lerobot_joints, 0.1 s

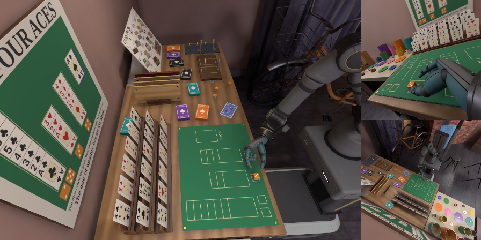R joints 30 33 9 133 104 63 -91, 436 72 862, 5 92 -40, 100 -6 0, 17, tips 13 19 105, 13 60 106, 6 37 62. Torso joints 494. Base. Camera 702 379 1524, 1 -64 -77, -100 5 -4
{"j1.pos": 29.5, "j2.pos": 33.0, "j3.pos": 8.6, "j4.pos": 133.1, "j5.pos": 104.5, "j6.pos": 62.9, "j7.pos": -91.4, "grip.pos": 21, "thumb_x.pos": 12.6, "thumb_y.pos": 18.6, "thumb_z.pos": 104.6, "index_x.pos": 12.8, "index_y.pos": 60.3, "index_z.pos": 105.6, "middle_x.pos": 5.7, "middle_y.pos": 36.6, "middle_z.pos": 62.1, "t1.pos": 494.3, "forward.pos": 0.0, "left.pos": 0.0, "turn_left.pos": 0.0}

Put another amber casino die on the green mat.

{"j1.pos": 34.1, "j2.pos": 27.4, "j3.pos": 3.8, "j4.pos": 136.9, "j5.pos": 104.6, "j6.pos": 61.9, "j7.pos": -91.2, "grip.pos": 25, "thumb_x.pos": 12.7, "thumb_y.pos": 16.8, "thumb_z.pos": 104.6, "index_x.pos": 12.8, "index_y.pos": 61.9, "index_z.pos": 105.6, "middle_x.pos": 5.6, "middle_y.pos": 36.8, "middle_z.pos": 61.4, "t1.pos": 494.3, "forward.pos": 0.0, "left.pos": 0.0, "turn_left.pos": 0.0}
